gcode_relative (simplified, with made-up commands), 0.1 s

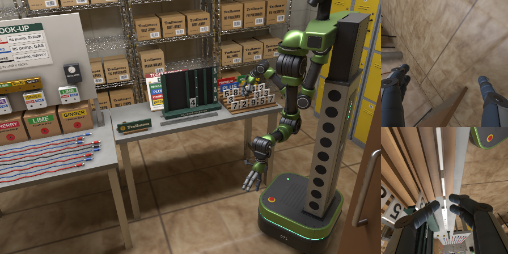R 522 -101 862, 21 39 -90, -84 55 4, 17, tips 0 -18 146, 12 17 147, -12 17 147. L 86 562 694, 1 59 -81, -2 -81 -59, 126, tips 0 75 145, 12 -74 147, -12 -74 147. Base. Camera -478 1674 1760, 56 -66 -49, -78 -62 -6

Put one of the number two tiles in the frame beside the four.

T1 G91 G1 X0.5 Y-0.5 Z-2.2 A0.0 B0.0 C0.0 S17.6
